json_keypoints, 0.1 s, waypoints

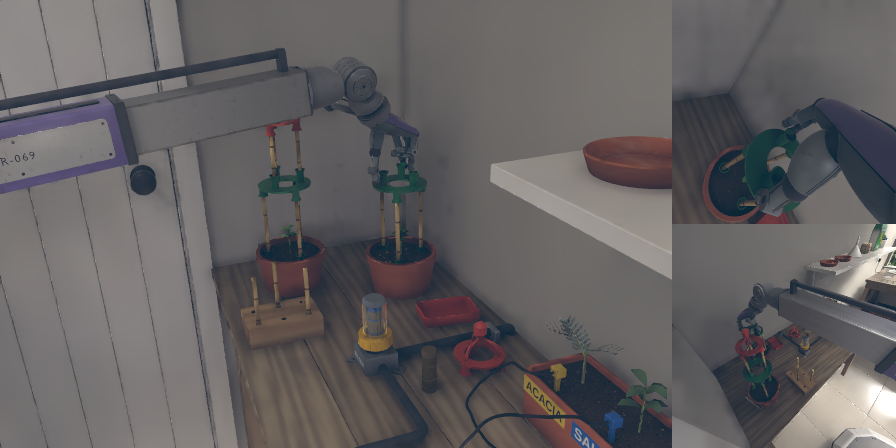R 903 -130 256, 1 -3 -100, 99 13 1, 87, tips 15 -4 122, 24 98 121, 6 98 123, -8 30 72, -18 31 64. Base. Camera 71 -1038 639, 56 74 -37, 79 -62 -5
{"arm": {"points": [901.4, -126.5, 375.8, 849.9, -137.3, 255.5, 955.7, -123.0, 256.2], "thumb": [14.7, -3.8, 121.9], "index": [24.1, 98.3, 120.8], "middle": [6.3, 97.8, 122.9], "ring": [-8.1, 29.5, 72.4], "little": [-17.8, 31.2, 64.4]}, "base": [0.0, 0.0, 0.000]}

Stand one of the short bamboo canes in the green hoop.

{"arm": {"points": [901.4, -126.1, 377.8, 850.2, -136.9, 257.5, 955.4, -122.6, 258.3], "thumb": [14.9, -4.3, 121.4], "index": [24.0, 98.7, 120.6], "middle": [6.2, 97.9, 122.8], "ring": [-8.1, 30.5, 75.1], "little": [-17.6, 31.3, 65.6]}, "base": [0.6, 0.6, 0.000]}
